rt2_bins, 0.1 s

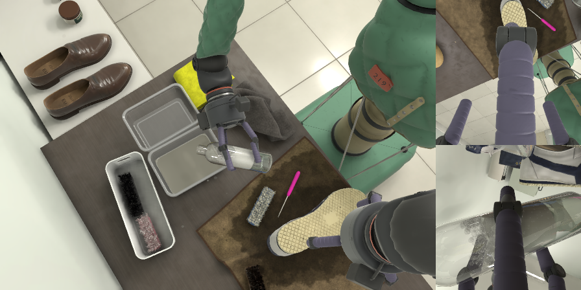R 574 -67 889, 32 94 -14, -64 10 -76, 66. L 547 157 1107, 0 0 -100, 0 -100 0, 102. Camera 722 55 1706, -16 -22 -96, -82 57 0

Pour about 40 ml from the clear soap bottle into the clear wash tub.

0 128 128 128 128 128 128 124 128 128 128 128 128 128 0
